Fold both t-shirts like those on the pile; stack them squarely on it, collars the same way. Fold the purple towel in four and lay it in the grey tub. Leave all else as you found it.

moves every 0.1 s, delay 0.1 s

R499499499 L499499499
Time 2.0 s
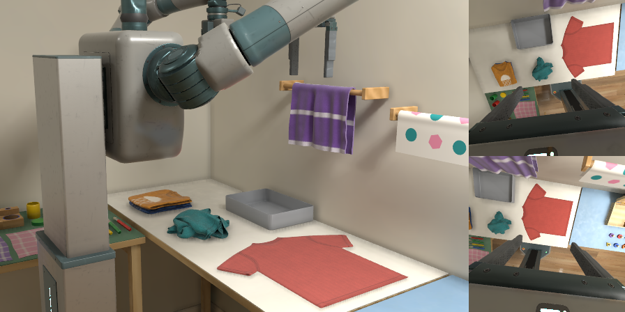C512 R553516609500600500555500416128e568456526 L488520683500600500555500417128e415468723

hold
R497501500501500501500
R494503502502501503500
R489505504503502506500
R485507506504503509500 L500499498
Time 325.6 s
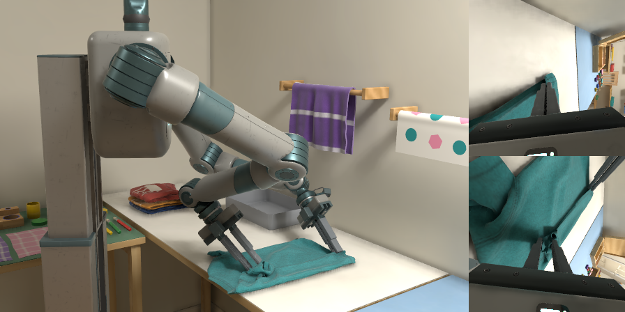C512 R517649598565573478569432477018e533563566 L582652628542567438537426444003e477592704

R502501497500500500491
R501501498500500500492
R501500499500500500495
R500500499
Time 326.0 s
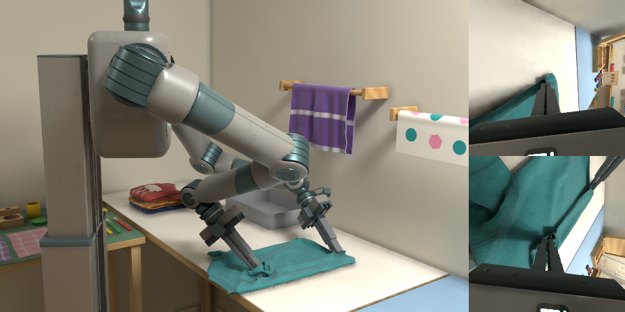C512 R518650597565573478569432477002e533563565 L582652628542567438537426444003e477592704

hold
hold
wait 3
R497495501500500501500
R495489503501501503500
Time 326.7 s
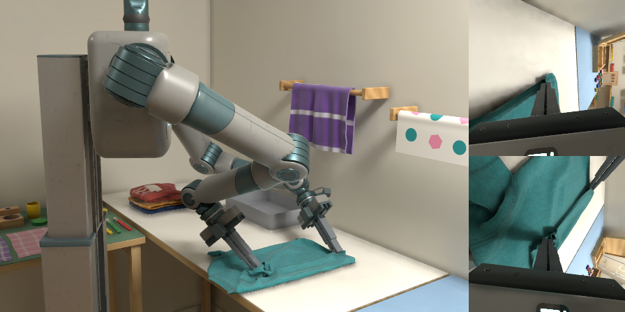C512 R518650597564573478569432477002e534563564 L582652628542567438537426444003e477592704

R493482505502502505500
R492477504503503507500
R492473502504504509500e514483489
R494472499504505510500e516481485
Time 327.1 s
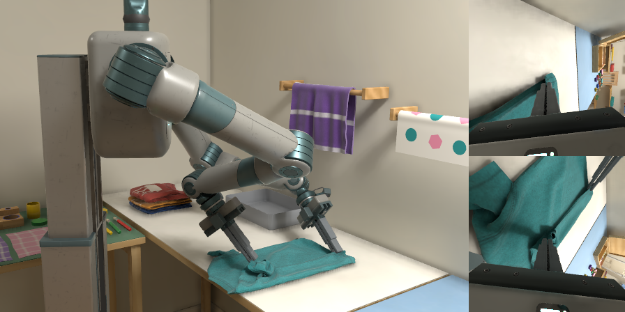C512 R515644599559578479573437473002e535561563 L582652628542567438537426445003e477592704

R498473494505507511500
R501474490505507511500
R504476485505508511500e522475469
R506478483505507510500e522468471
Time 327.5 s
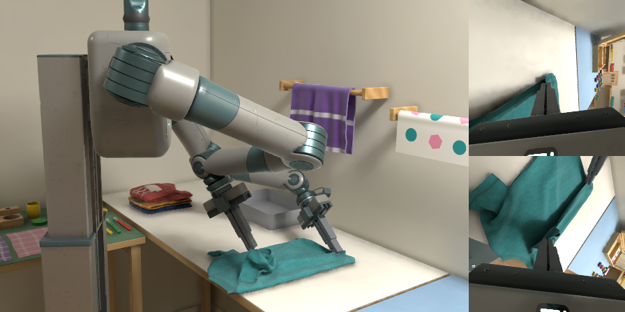C512 R515634597546586480578449464002e542555556 L582652628542567438537426445003e477592704

R507480481505507510500e521468467
R507481480505507510500
R508483479505508511500
R509484478506508512500
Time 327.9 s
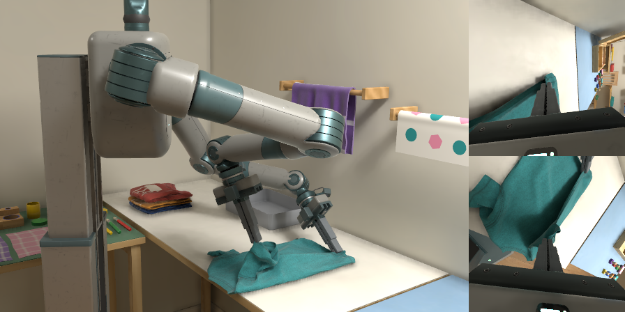C512 R518628591534592482580462455002e549545544 L582652628542567438537426445003e477592704

R510485478508508512500
R509486478509507512500
R509488478509507511500
R510489478508507511500e498495434
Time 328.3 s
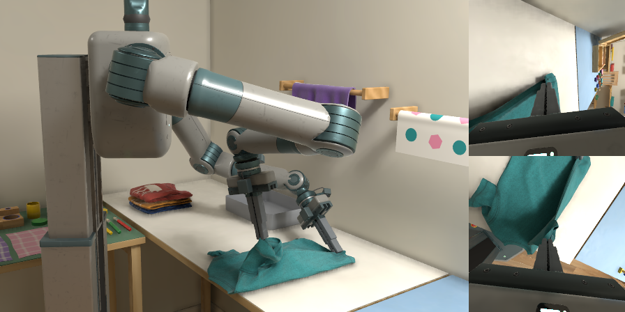C512 R521623583519598488580478444002e552540524 L582652627542567438537426445003e477592704

R511490477508507511500e493498435
R511492477508507511500
R509494479507506509500
R507496484505504507500
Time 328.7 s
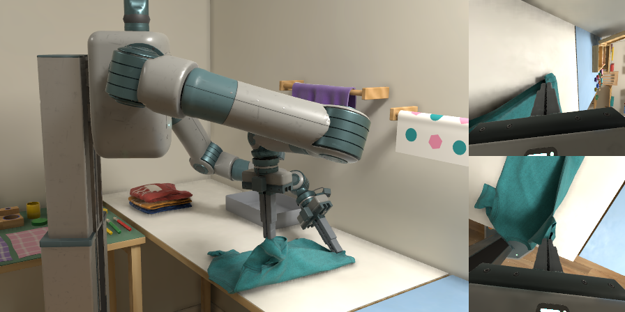C512 R525620576505600497577494436002e551538502 L582652627542567438537426445003e477592704

R504497491
hold
hold
hold
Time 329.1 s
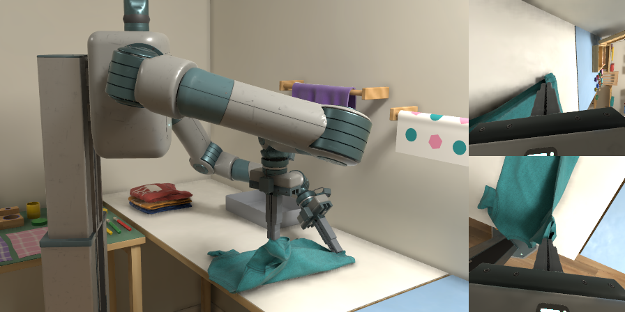C512 R527619573500600500576500434002e549537492 L582652627542567438537426445003e477592704

hold
hold
R500501495501502502500 L501497498502500501500
R503503491502504503500 L502494495503500502500
R506506485504506505500 L504491491505500503500
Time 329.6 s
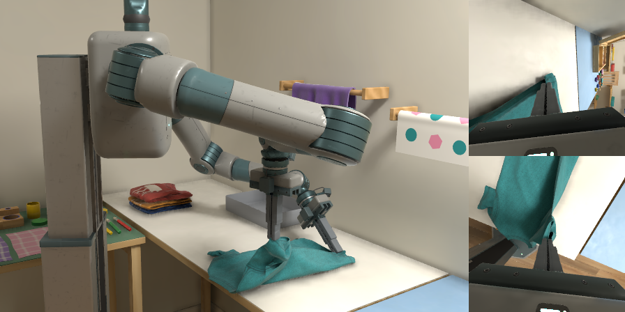C512 R527619572500600501575501434002e548537492 L582651627541568439538426444003e477592704

R508508482506507506500 L504490488506500504500
R508510480507508507500 L504489488507500504500
R508512480508509507500 L504490489507500505500
R508513480508509507500 L504492492507500505500
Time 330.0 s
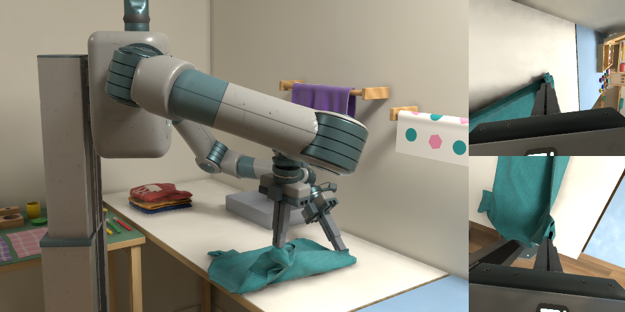C512 R530622566493599508568511428002e544539480 L583648624538574444541432439003e482591702

R508513481508508507500 L503494493507501504500
R508514481508507507500 L502496495505501503500
R507514482508506507500 L501497496504500502500
R506516482508506507500 L501498498
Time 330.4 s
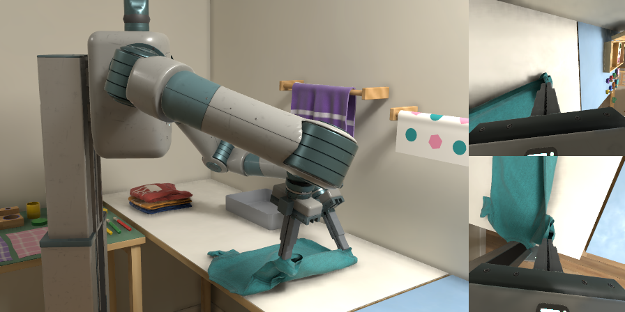C512 R533627560485597519560524423002e536541467 L585647621534579449544439434003e488590699

R505516483508506506500 L500499498502500501500
R504514486507505505500 L500499499
R503510489506503503500 L500499499501500501500
R501506494504502502500
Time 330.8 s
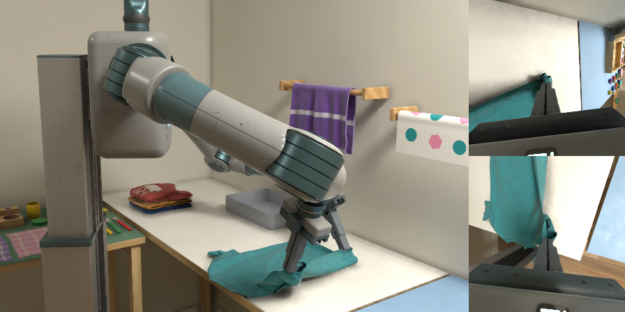C512 R535633554480594529552535422002e528544457 L585646621533581451544441433003e490589698

hold
hold
hold
hold
R497497503497498498500e508495507
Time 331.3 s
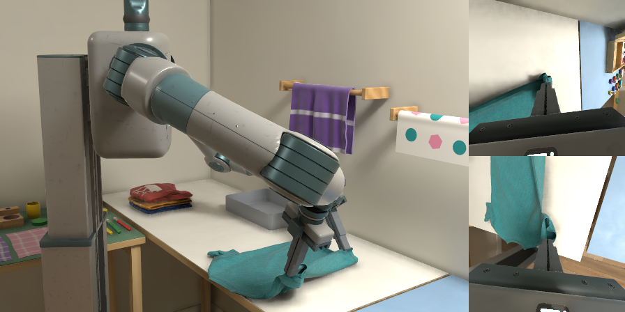C512 R536634553479593532551538423002e526545455 L585646621532581451545441433003e491589698

R495495506495496496500 L499499501500500499500
R493492512491493493500 L499499501499500499500
R491491515489491491500 L498499502
R490490518488490489500 L498499502498500499500
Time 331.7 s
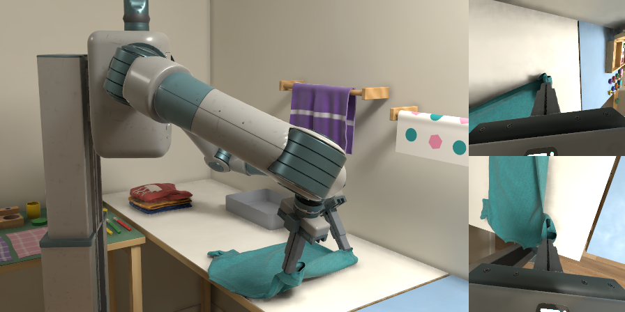C512 R534633556483595525557530423002e529544458 L585646621533580450544440433003e490589698

R489491519487490489500 L498499502498500498500
R489493519487490489500 L498499502
R488494520487490489500 L498499502498500498500
R489495520487490488500 L498499503
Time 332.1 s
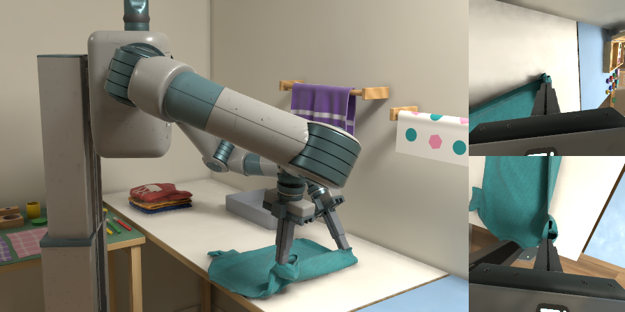C512 R531630562494599508568510428002e538543472 L585646621534579449543438434003e489590699

R488496521487490488500 L498500503498500499500
R487498521488489488500 L499499502498499498500
R487499521489489488500 L498499502498499498500
R486500522490489488500 L498500502498500498500
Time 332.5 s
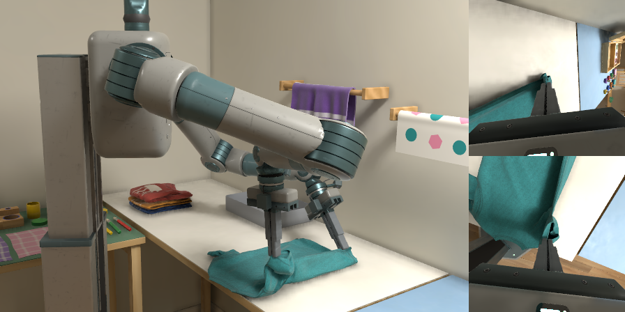C512 R527629570508599493577490437002e547544493 L585647622536577447543436436003e487590700

R486501522491489487500e508507564 L497500503497500498500
R485503523492489487500e505508562 L498501503497500498500
R486505522493489487500e500510561 L497501503497500498500
R485506522493489488500e496512559 L498501503497500497500
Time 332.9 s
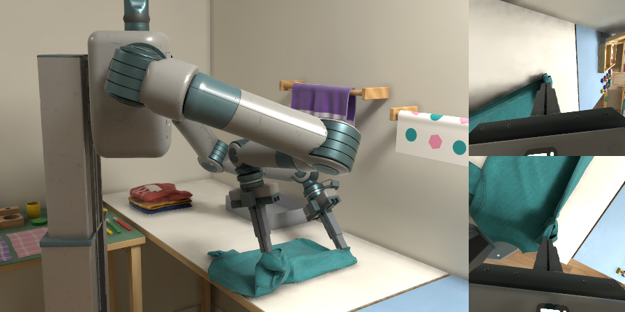C512 R523630578525596485582471450002e550547515 L584647624537574445541433438003e484590701

R486507522493489488500e492512559 L497501503497500497500
R485508522493489488500e490506563 L497502503497500497500
R486509522494489487500e489499566 L498502503497500498500
R486510521495490489500e487500559 L498502503497500498500
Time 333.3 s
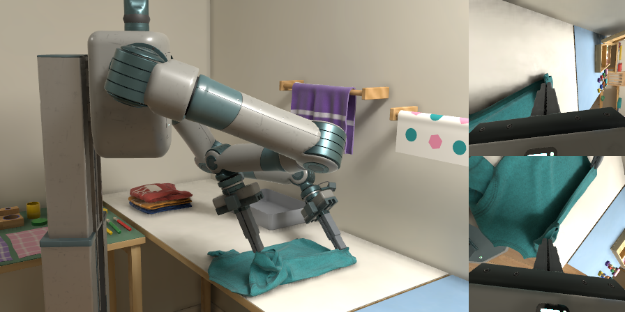C512 R518633586540590481582455464002e548551537 L583648625540571442539430441003e481591703

R486512521497491491500e484506548 L498503503
R486515519498492493500e483513535 L497504503498500499500
R486517518498491494500e481521526 L497504502
R487519517498492494500 L497503502499500499500
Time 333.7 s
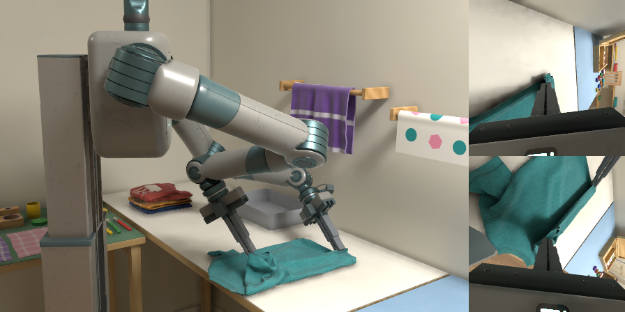C512 R513638593552583483580445475002e542553556 L583650626541569440538427443003e480592703

R488520516499492494500 L497503502499500499500
R490517513499493495500 L498503502499500499500
R492514509499495496500 L498503502
R495508505500497498500
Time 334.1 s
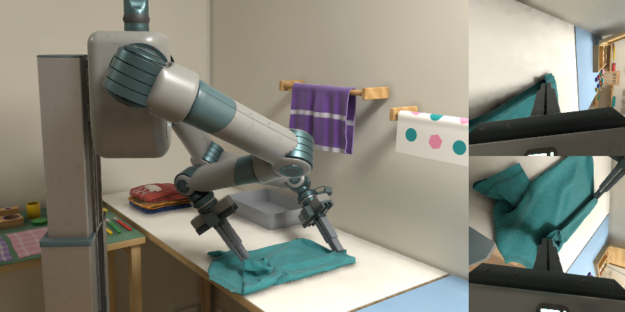C512 R510644599559579486578439484002e536560564 L582651627541568439537426444003e478592704

hold
hold
hold
hold
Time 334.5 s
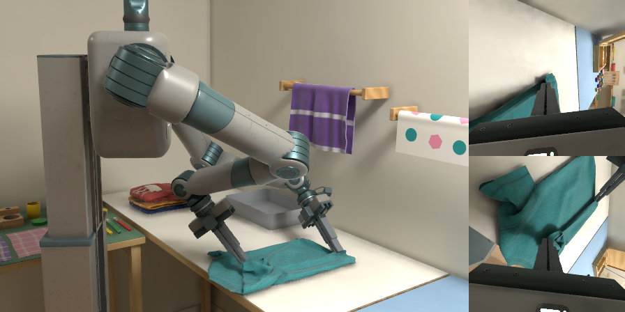C512 R509646600560579487577438485002e534562566 L582651628541567439537426444003e478592704

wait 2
R497501501500500499500
R494502503500500498500
R492504504
R491504505500500498500e490513503
R491505505500500498500e490517499
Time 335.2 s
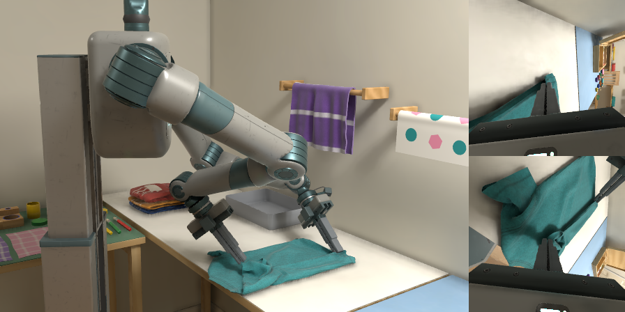C512 R508647601562578487576437485002e532563567 L582651628541568439537426444003e478592704

R491506504e489518497
R492506504e491514499
R492506503
R495504503
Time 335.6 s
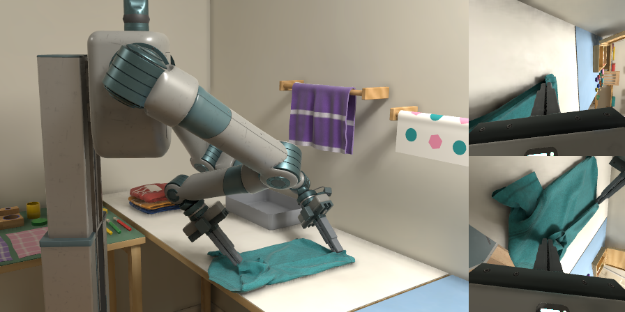C512 R505649603563577487575436485002e528569567 L582651628541567439537426444003e478592704

hold
hold
hold
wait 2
R502500496
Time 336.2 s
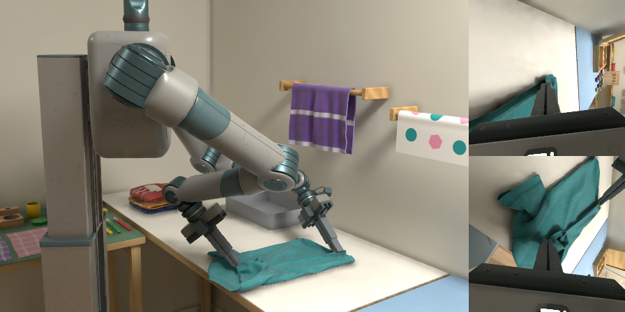C512 R504650604563577487575436485002e527570568 L582651628541567439537426444003e478592704

R505500493 L499499499499500500500
R508500491
R508500491 L499500498
R506500493
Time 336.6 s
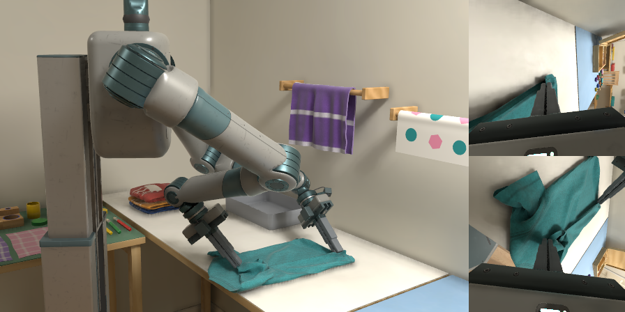C512 R505650602563577487575436485002e528570566 L582651628541567438537426444003e478592704

hold
hold
hold
hold
R499498500500500500507 L499498499500500499510
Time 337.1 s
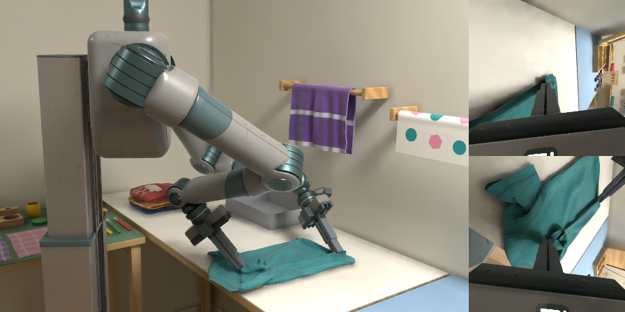C512 R507651601563577487575436485002e530569564 L582652627541567438537426444003e478592703

R499497500500500500513 L499497500500500499512
R498497500 L498496500
R498497500501500500507 L498496501500500500508
R498497501 L498496500
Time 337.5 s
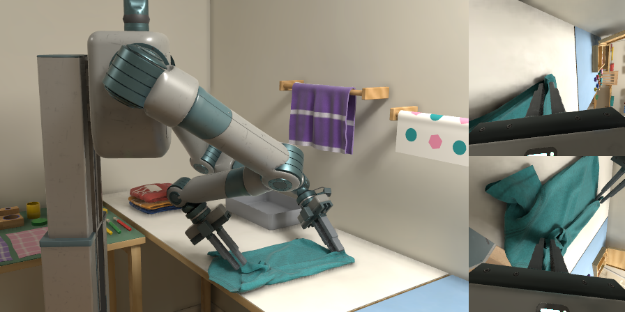C512 R507650601563577487575436485015e530569564 L582651628542567438537425444015e477592704

R499496501
L499497500
hold
hold
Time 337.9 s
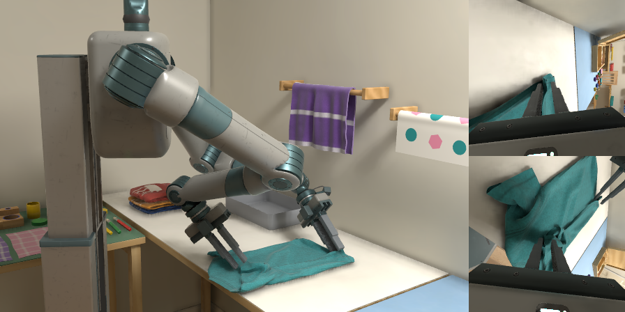C512 R507649601563577488575436484022e530569565 L582650628541567438537425444023e477592704

hold
R496496500 L496496503
R493493500499500499503 L493493507
R490490501 L491491511
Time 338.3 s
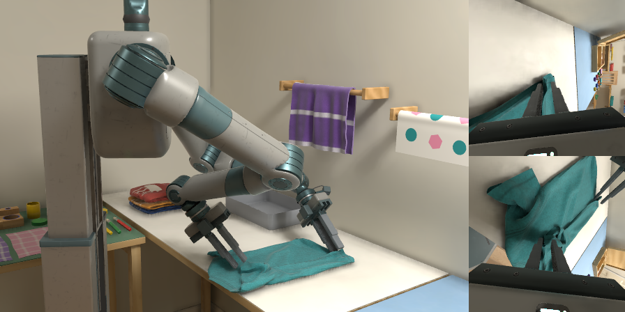C512 R506648601563577488575436485022e530569565 L581650629541567438537425444023e477592705

R489489501499500499503 L491491512
R490489502e498494511 L491491511
R491490502e499491513 L491492510
R493492501e500491511 L493494507
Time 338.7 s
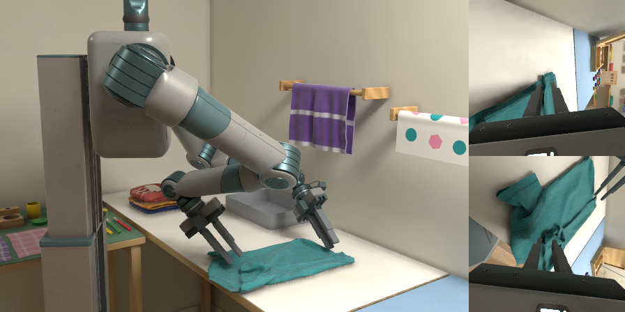C512 R503645602563576487575435485026e528569567 L578647633542567438537425444023e474590709

hold
hold
hold
hold
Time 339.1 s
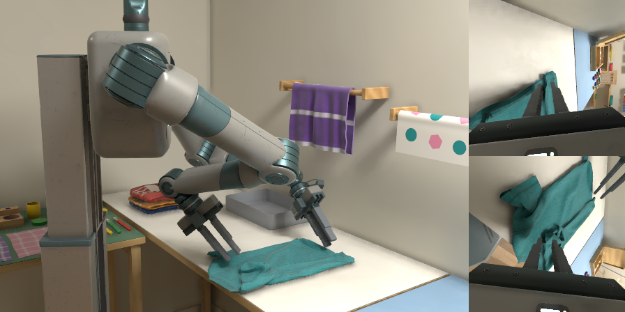C512 R502644603563576487575435485026e528567570 L577646635541567438537425444023e472589711

R499497501501502502500 L499496499502500501500
R498495504502504504500 L499494500503500502503
R498491508503508507500 L497491501505500504500
R497489510504511509503 L495490503507500505500
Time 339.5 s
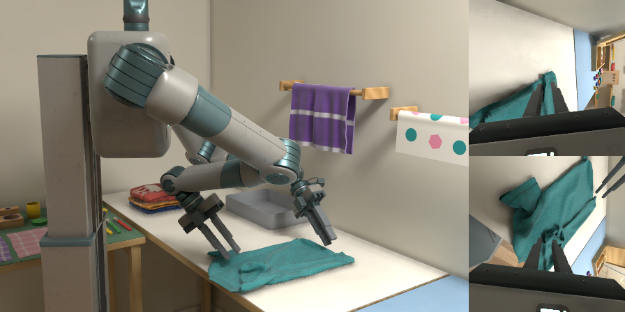C512 R501643604561578486576438482026e529567570 L577645635541569440538427443026e473588711

R496488512505513511500 L493488504508500505500
R495488513506514511500 L492488506508500505500
R493490514506514511500 L489490508508500506500
R493491515505514511500 L489490511508500506500
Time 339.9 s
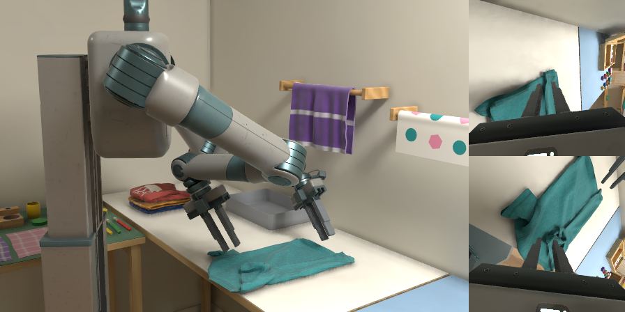C512 R500639608548586482580449467029e531567566 L575642637536576446542435437026e476585713

R491492516505513511500e504495498 L487491512509500506503
R491493516505513511500e507488501 L486492513509500506500
R491495517506513510500e506490501 L485494514509500506500
R490497517506514510500 L484495515509500506500
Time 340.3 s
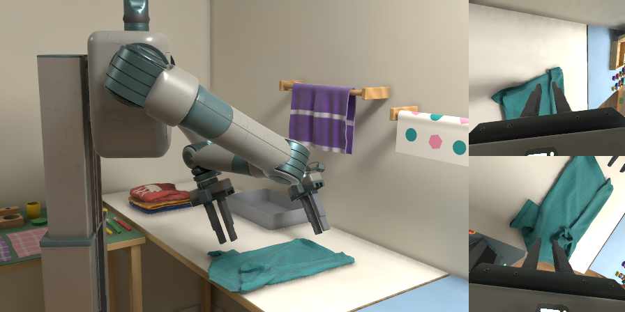C512 R497636614532593481579462451029e532566564 L571639641531584455547445431029e477581716

R489499517506514509500 L482496516510501507500
R488499518507515508500 L480495518511501507500
R487499520507515507500 L477496522512500508500
R486499521507516506500 L474497525512500508500
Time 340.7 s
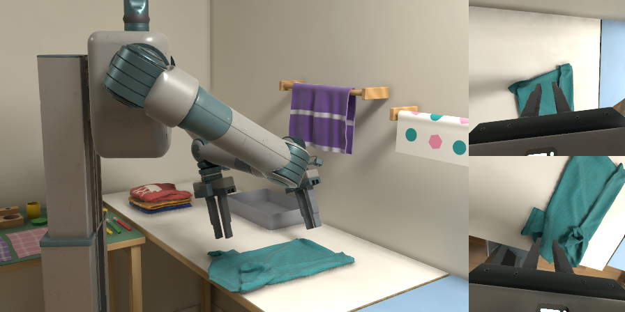C512 R494636620519597484572475435029e532567564 L565638647523591465550458424029e479578718

R485499522507515506500 L472497527511500508500
R485500522507515506500 L471498528511500508500
R487499519506512505500 L475498524509500507500
R490499514505509503500 L481499518507500505500
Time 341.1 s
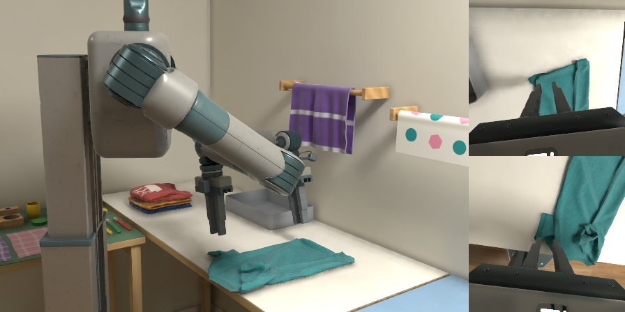C512 R489636628509599489560486421029e528572564 L555637657515596478554473420029e478573723

R494499508503505502500 L489499510504500503500
L494499504
hold
hold
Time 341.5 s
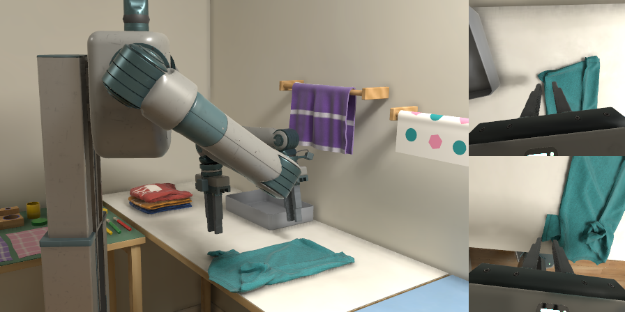C512 R487636631506599491555490417029e526574564 L551637661512598482555479419029e476571725

hold
R498506499499500499500 L498505503498500498500
R497512498497500498500 L497512508495500496497
R495517499496500497500 L496517512492500494500
R495517499496500497500 L496518512491500493500
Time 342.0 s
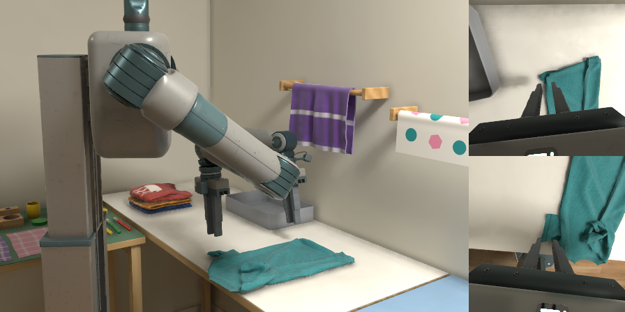C512 R487639631507599489555487418029e525575565 L551640663514597479554475420026e474571726

R495518499497500497500 L496518512491500493500
R497517498497500497500 L497517510492500494500
R498512498 L498511507e487495507
R499505499499500499500
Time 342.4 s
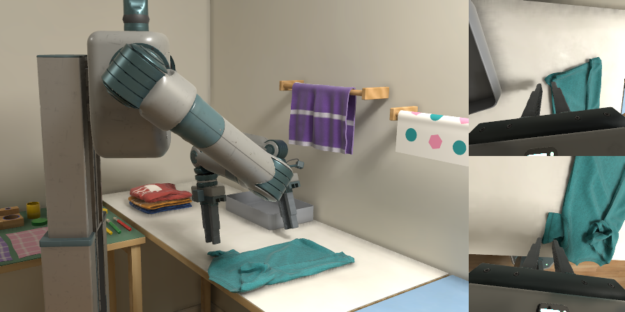C512 R486645631511598485555481418029e522577568 L550646667521593469552463423026e464570730

L499500500499500499500
hold
hold
R499502499e500497503 L499503499
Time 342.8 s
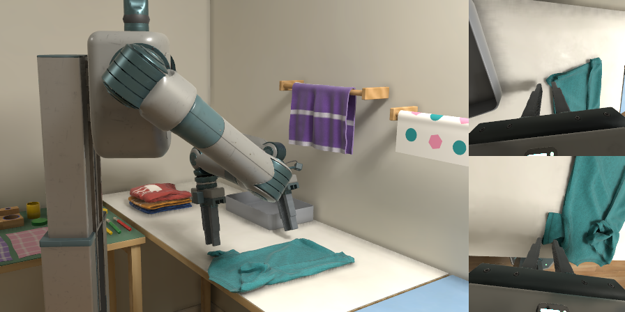C512 R486646631511598484555481418029e521577568 L550647668522592468551461423026e463569731

R499506499499500500500 L500508499499500499500
R500509499 L500511498
R500511498499500499500 L501511497498500498500
R500511498 L502508495
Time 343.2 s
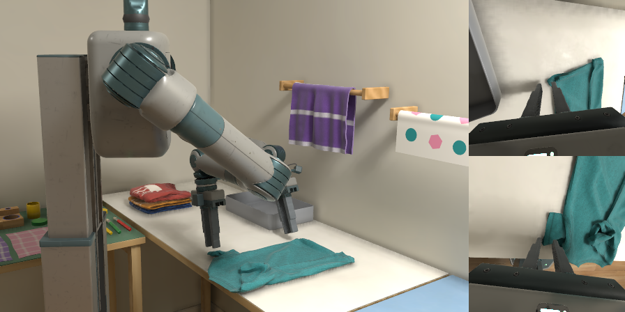C512 R486648631511598483555480419029e521577569 L550650667522592467551460424026e462570730

R499512498 L502507494
R499511498 L503505493
R500511497 L504503491
R501507498 L504501493
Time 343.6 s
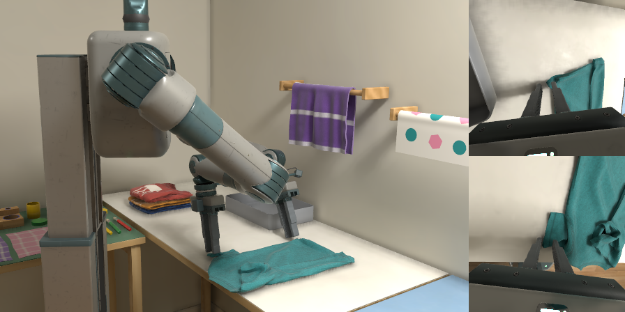C512 R486653631512598483554479419029e520579569 L551653666523591465550458424026e463572729

hold
R499500499500500500500
hold
R499499499
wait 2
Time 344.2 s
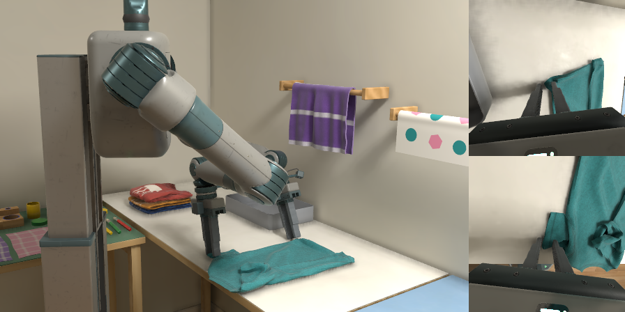C512 R486654630512598483554479419029e519579568 L552653665523591466550458424026e464573728

R500499500
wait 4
L499500499
R500500499 L499500498
R500501499 L500501498
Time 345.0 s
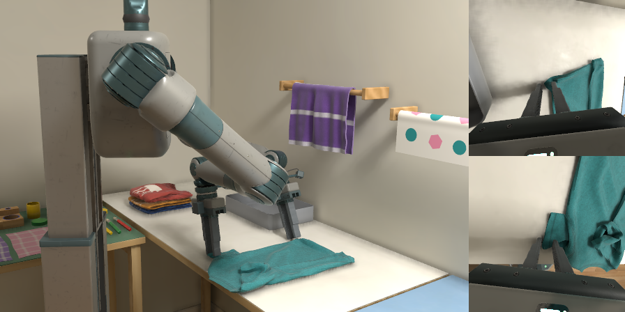C512 R486654631512598483554479419029e519579568 L552653665523591466550458424026e464573728

R500501498500500500494 L500501498499500500495
L501502498
R500500497500500500491 L501502497500500500496
R500500497 L501502496
